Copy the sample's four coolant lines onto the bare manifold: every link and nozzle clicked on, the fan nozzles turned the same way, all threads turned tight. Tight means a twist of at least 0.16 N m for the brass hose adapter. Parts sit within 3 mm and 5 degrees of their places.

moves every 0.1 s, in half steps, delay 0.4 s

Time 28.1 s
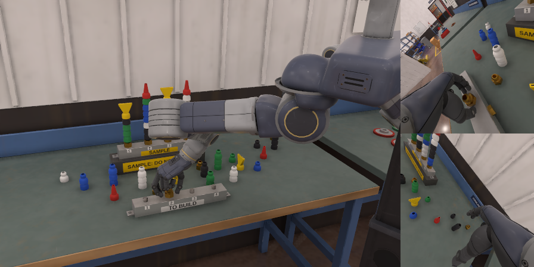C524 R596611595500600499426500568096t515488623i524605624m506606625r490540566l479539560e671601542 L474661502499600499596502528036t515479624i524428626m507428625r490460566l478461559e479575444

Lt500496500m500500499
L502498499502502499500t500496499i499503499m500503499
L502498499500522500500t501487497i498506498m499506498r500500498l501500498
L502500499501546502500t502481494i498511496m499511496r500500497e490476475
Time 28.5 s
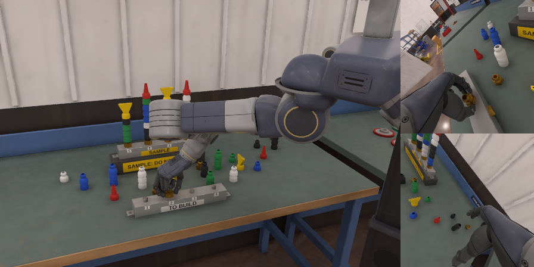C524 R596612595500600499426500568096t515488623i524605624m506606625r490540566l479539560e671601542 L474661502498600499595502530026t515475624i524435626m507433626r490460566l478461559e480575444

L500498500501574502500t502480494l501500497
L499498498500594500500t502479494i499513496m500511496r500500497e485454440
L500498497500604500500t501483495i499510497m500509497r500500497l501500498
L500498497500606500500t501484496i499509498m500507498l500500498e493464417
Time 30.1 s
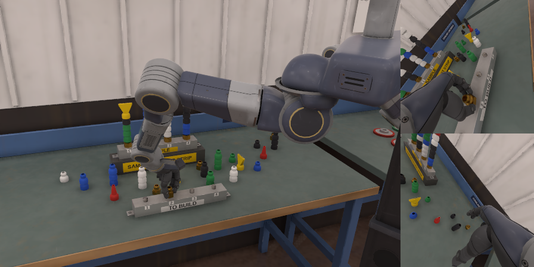C524 R596611595500600499426500568096t515488623i524605624m506606625r490540566l479539560e671601542 L475661502501600502440502420022t516474624i525437625m507436625r490459557l478459552e476555432

L501500502500586500500
L501500502500564500500
L501500502500536500500
hold
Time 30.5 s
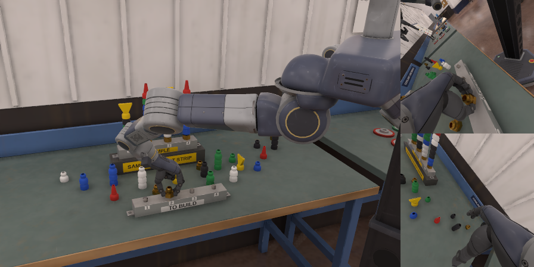C524 R596611595500600499426500568096t515488623i524605624m506606625r490540566l479539560e671601542 L475661502502600501401502487022t516473624i525436626m506435625r490457556l478458551e479571445

hold
L501500502501500502500
Lt499484495i498510497m500507497
Lt498487497i498508498m500506498
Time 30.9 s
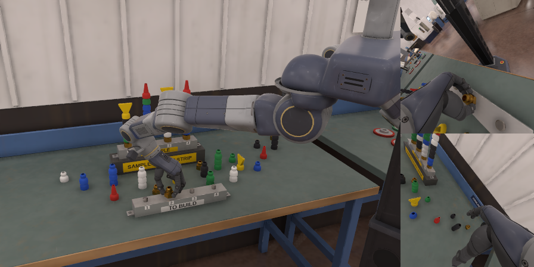C524 R596612595500600499426500568096t515488623i524605624m506606625r490540566l479539560e671601542 L475661501502600500402502518022t516473624i525436626m506435625r490457556l478458551e483574454

Lt499494499i499503499m500503499
L501500502500498500500t500501500i500499500m500499500
Lt500502500i500498500m500498500
L501500502500496500500t500503500i500497500m500497500
L502500499500492500500t500504500i500497500m500496500
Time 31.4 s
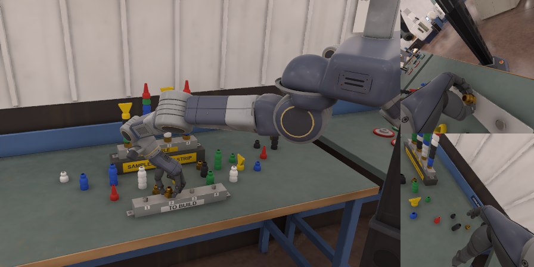C524 R596611595500600499426500568096t515488623i524605624m506606625r490540566l479539560e671601542 L475661501502600500402502518023t516474624i524436626m506435625r490457556l478458551e483574455

L500498497500486500500t500506500i500491500m500493500r500502504l501502502
L500498497503464500500t499504500l501502503
L500498497503436500500i499495499r500502507l501502506
L499500496500412500500
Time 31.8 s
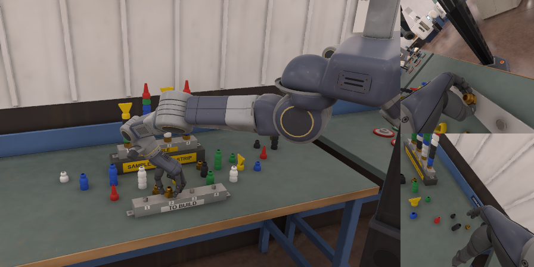C524 R596612595500600499426500568096t515488623i524605624m506606625r490540566l479539560e671601542 L475661502502600499401502515030t516477624i524432626m506432626r490457556l478458551e483574454

L499500496502396499500r500500503
L500498497503388500500r500500502l500500502
L500496497503388500500r500500502l500500502
L502496499502388499500r500500502
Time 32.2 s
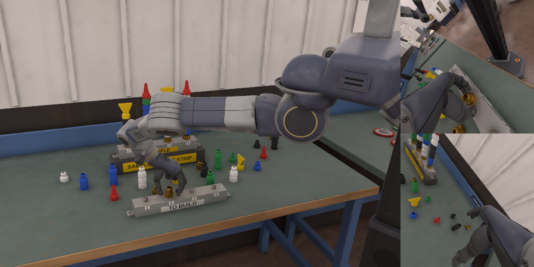C524 R596612595500600499426500568096t515488623i524605624m506606625r490540566l479539560e671601542 L475662502501600500404501471040t515481624i524426625m506426626r490459562l479461556e478571440

L502498499502392499500r500500502
L502500499503412500500l501500501
L500500500501440502500
L500498500501456502500
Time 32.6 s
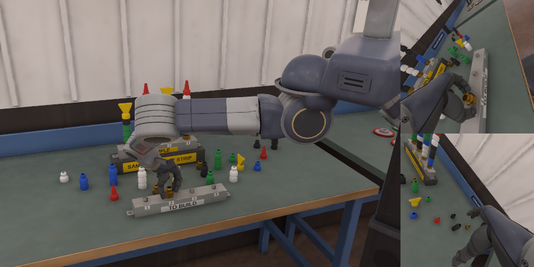C524 R596611594500600499426500568096t515488623i524605624m506606625r490540566l479539560e671601542 L475661502501600501459501409040t515481624i523426625m506426626r490459565l478461559e476563420

L500498500501460502500
L500498500502460499500e506476540
L500498500502454499500e505488531
L499498498501434502500e504498534
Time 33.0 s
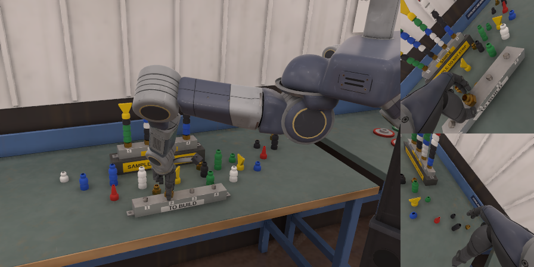C524 R596612595500600499426500568096t515488623i524605624m506606625r490540566l479539560e671601542 L475661502500600502511502401040t515481624i523426625m506426626r490459566l479461560e476551426

L499498498501412502500e500524527
L500500497500400500500e491566504
L502502496499396498500
L501502494499400498500e501582529
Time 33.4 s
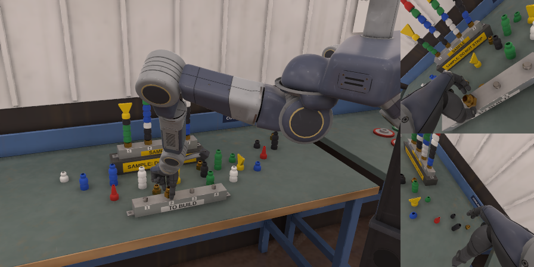C524 R596612595500600499426500568096t515488623i524605624m506606625r490540566l479539560e671601542 L474661503499600503548503413040t515481624i523426625m506426626r490459566l479461560e478547433

L502500496500412500500
L503500498500442500500
L500498500500476500500
hold
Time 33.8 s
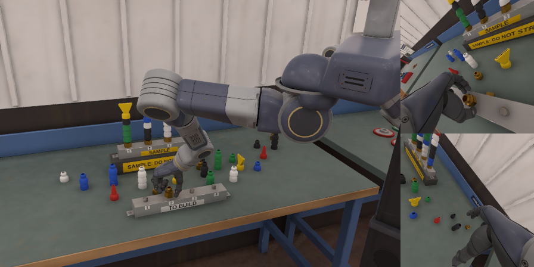C524 R596612595500600499426500568096t515488623i524605624m506606625r490540566l479539560e671601542 L474661502498600501595502470040t515481624i523426625m506426626r490459566l479461560e477562437

hold
hold
hold
hold
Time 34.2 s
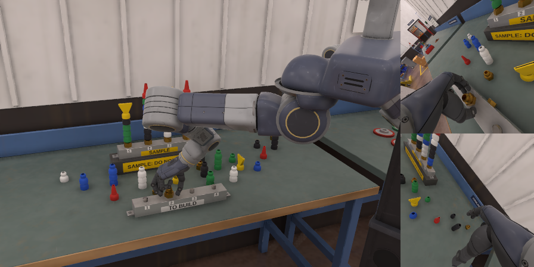C524 R596612595500600499426500568096t515488623i524605624m506606625r490540566l479539560e671601542 L475661502499600500600501496040t515481624i523426625m506426626r490459566l479461560e477567440

hold
hold
L500500500
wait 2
L500498497500516500500t500498500i500501500m500502500
L500498497500528500500t500495500i500504500m500505500
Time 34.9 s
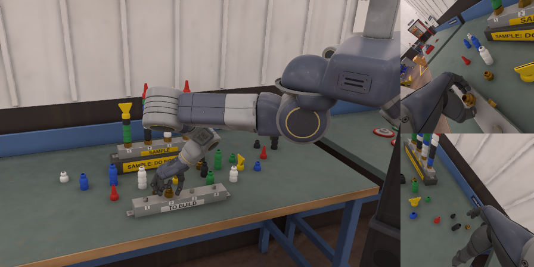C524 R596612595500600499426500568096t515488623i524605624m506606625r490540566l479539560e671601542 L474661502498600500600502496040t515481624i523426625m506426626r490459566l479461560e477567440

L502500496500520500500t500495500m500505500
L502500496t500495500i500504500m500505500
Lt500496500i500504500m500506500
Lt500496500i500504500m500505500
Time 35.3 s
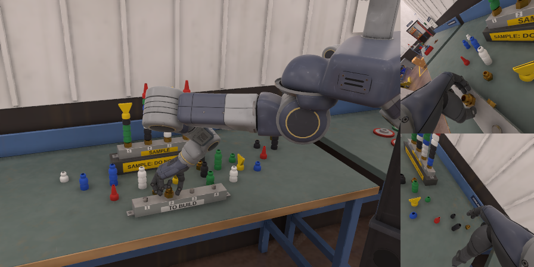C524 R596612595500600499426500568096t515488623i524605624m506606625r490540566l479539560e671601542 L474661502498600500599502488039t515480624i523426625m506427626r490459566l479461560e477566438

Lt500501500i500504500m500506500
L500500497503504500500i500504500m500501499
L500500497502522499500i500504500m500500499
L500500497500544500500t500499500i500504500e494490460
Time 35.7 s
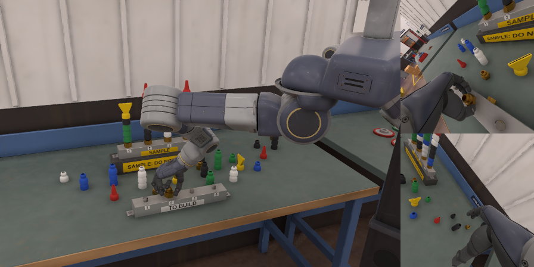C524 R596611595500600499426500568096t515488623i524605624m506606625r490540566l479539560e671601542 L474661502498600500598502482028t515475625i523431625m506433626r490459566l479461560e477566438

L499498498500572500500t500495499i500501500m500503499
L500500497500592500500t501487497i500503499m500507498r500500498l500500498e496454449
L500498497501600502500t501480495i499506498m500510497r500500497
L498498497500604503500t501478493i499508497m500510496l501500497
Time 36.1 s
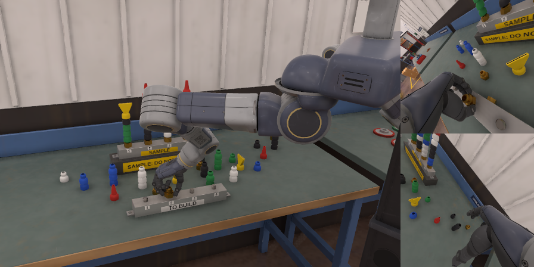C524 R596612595500600499426500568096t515488623i524605624m506606625r490540566l479539560e671601542 L474661502499600501596501471026t515476625i524435625m506434625r490459566l479461560e476565433

L496498498500604500500t500479494m499511496r500500497
L497498500500604500500m499511496r500500497l501499497
L497498502501604502500e504484534
L497496502501604502500t498479493r500500497l500500498e498524521
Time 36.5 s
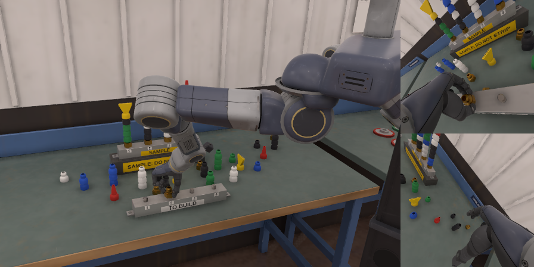C524 R596611594500600499426500568096t515488623i524605624m506606625r490540566l479539560e671601542 L475662502499600501555502416021t517473624i523438625m506436625r490459564l479461558e476555424

L497498502500604500500l500500498e495554511
L497498502500602500500e495574518
Re500500500 L497498502498602501500t496478493r500499497l500499498e502586530
L497498502498602501500
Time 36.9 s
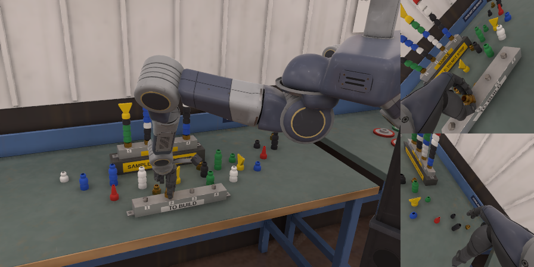C524 R596612595500600499426500568096t515488623i524605624m506606625r490540566l479539560e671601542 L475661502500600502479502402020t519474624i523439624m506438625r490459561l479460555e476551430

L497498502500602500500e522562587
L498498504500598500500r500499499l500499499
L501498504500580500500t495480494m500511495
L501498504501558502500
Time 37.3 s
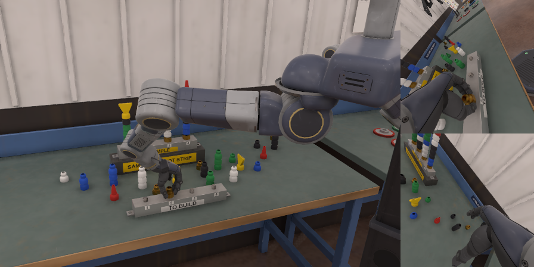C524 R596611594500600500426500568096t515488623i524605624m506606625r490540566l479539560e671601542 L475662502502600501416502446020t519473624i524439624m506437625r490459558l479460553e477567437

L502498506501530502500m500512495r499499499
L503498505501510502500
hold
hold
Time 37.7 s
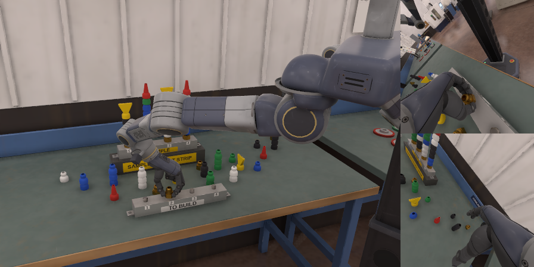C524 R596612595500600499426500568096t515488623i524605624m506606625r490540566l479539560e671601542 L475662501502600500400502509020t518472624i524438624m506436625r490458557l478458551e483574453

Lt497485496i499505499m500509497
L502498506500498500500t499495499i500502500m500503499
Lt500501500i500499500m500499500
L503498505503496500500t500502500i500498500m500498500
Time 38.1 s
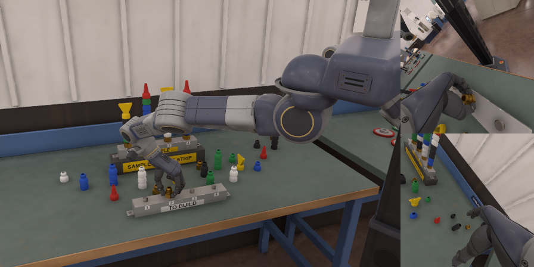C524 R596611594500600500426500568096t515488623i524605624m506606625r490540566l479539560e671601542 L475662501502600500402502518020t517472624i524438624m506436625r489457556l478458551e483574455

L502500503503492500500t499503500i500497500m500497500
L502498503500482500500t499504500i500496500m500496500
L501498502500458500500t498507500i500490500m500492500r500500503l501502502
L500498500501430502500t497507500i499489500r500501504l501502503
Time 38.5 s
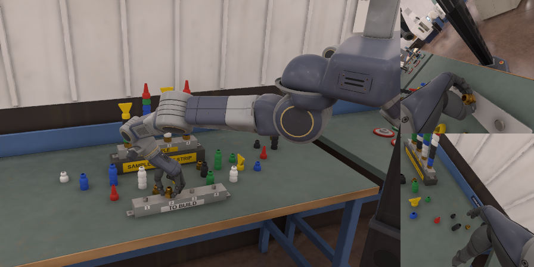C524 R596611595500600499426500568096t515488623i524605624m506606625r490540566l479539560e671601542 L475661501502600499401502517024t518474625i524437625m506435625r489457556l478458551e483574454

L499500496501408502500t498504500r500502507l501502506
L499500496503394500500t499500500i500498501l500501505
L499498498503388500500r500500503
L502496499502386499500r500500502l500500502
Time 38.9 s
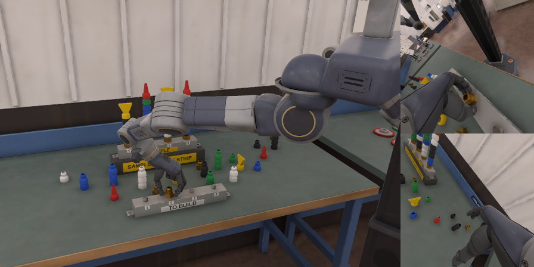C524 R596612595500600499426500568096t515488623i524605624m506606625r490540566l479539560e671601542 L475662503501600500401501485038t516481625i524427625m506427625r490458558l479460553e479572445

L502498499502388499500i500501500r500500502l501500502e497446443
L502498499503392500500
L502498499503416500500
L502500499503442500500r500501501
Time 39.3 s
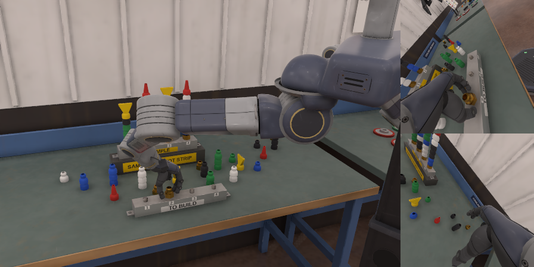C524 R596611594500600499426500568096t515488623i524605624m506606625r490540566l479539560e671601542 L475662502501600500444501417040t516481625i524425626m506426625r490459563l478461558e476565423

L500500500501452502500
L498498501501454502500
L498496501501454502500e507482537
L500496500503434500500e505500531
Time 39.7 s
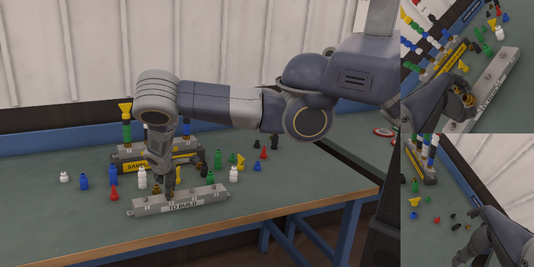C524 R596612595500600499426500568096t515488623i524605624m506606625r490540566l479539560e671601542 L475662502500600502506502400040t516481625i524426626m506426625r490459565l479461559e476552424

L500500497502410499500e499524523
L499500496500398500500e492562506
L501502494499394498500
L502500496499400498500e501574533
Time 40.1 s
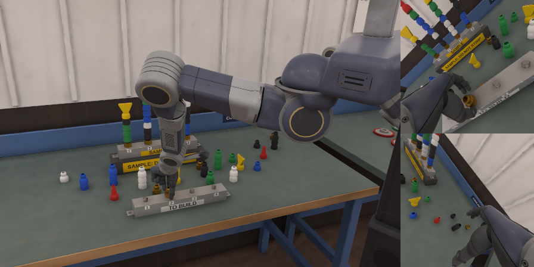C524 R596612595500600499426500568096t515488623i524605624m506606625r490540566l479539560e671601542 L474661503499600503546503411040t516481625i524426626m506426625r490460566l479461559e477548433

L502500499500410500500
L502500499500438500500
L502500499500474500500
hold
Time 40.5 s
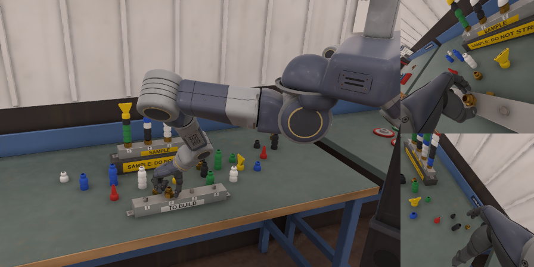C524 R596611595500600500426500568096t515488623i524605624m506606625r490540566l479539560e671601542 L474661502498600501595502468040t516481625i524426626m506426625r490460566l479461559e477561437

hold
hold
hold
L499498498500494500500t499499500i500502500m500501500
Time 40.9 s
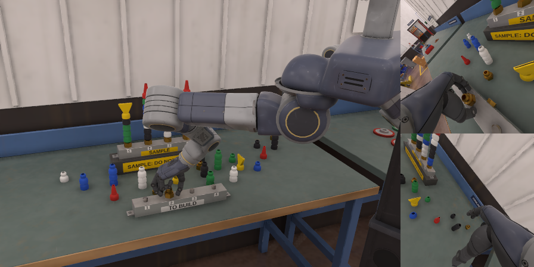C524 R596612595500600499426500568096t515488623i524605624m506606625r490540566l479539560e671601542 L475662502499600500600501496040t516481625i524426626m506426625r490460566l479461559e478567441

L499498498500468500500t499494500i500506500m500505500
L500498497500444500500
L503500498500458500500t500495500i500506500m500505500
Lt500495500i500506500m500505500
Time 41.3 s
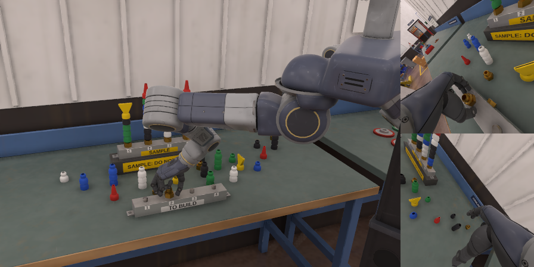C524 R596612595500600499426500568096t515488623i524605624m506606625r490540566l479539560e671601542 L474661502498600500600502498040t515481625i524426626m506426625r490460566l479461559e478567441

Lt500495500i500506500m500505500
Lt500495500i500506500m500505500
Lt501495499i499504499m500502499
L500500497500504500500t501487496i499507497m500505497r500499498l500500498
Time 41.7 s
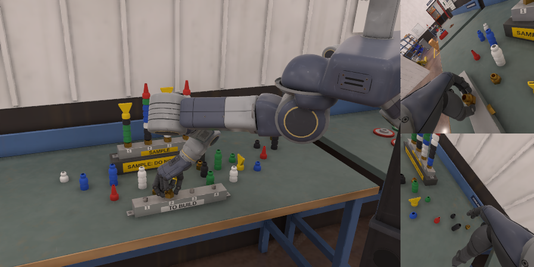C524 R596612595500600499426500568096t515488623i524605624m506606625r490540566l479539560e671601542 L474661502498600499597502525027t515475625i524433626m506432625r490460566l479461559e479572445

L502500499500522500500t502479493i498510496m500509496r500500497e496486491
L500498497500544500500t502478493i498511496l501500497
L498498497501572502500i498512497m499510496r500500497l501499497e486462456
L498498497500594500500i498510497r500500497e484466428
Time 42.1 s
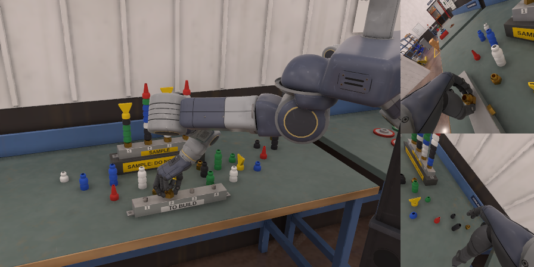C524 R596612595500600499426500568096t515488623i524605624m506606625r490540566l479539560e671601542 L474661502498600499597502524024t515473625i524435626m506434625r490460566l479461559e479572445

L498498497500602500500t500479493l500500498e489466425
L496498498501604502500r500500497l500500498e494452436
L496498498501604502500
L496498498500604500500t499479493i499508498m501508497r500499497l500499498e503444476
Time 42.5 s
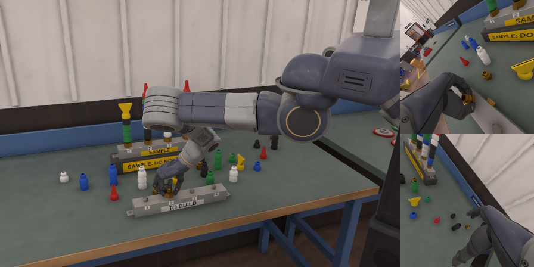C524 R596612595500600499426500568096t515488623i524605624m506606625r490540566l479539560e671601542 L475662502499600500596501473020t517472624i523438625m505435625r490460562l479460556e476565435

L494498499500604500500
L496498501501606502500
L497498502501606502500t497479493r500499498l500499498
L497498502501604502500e499518523
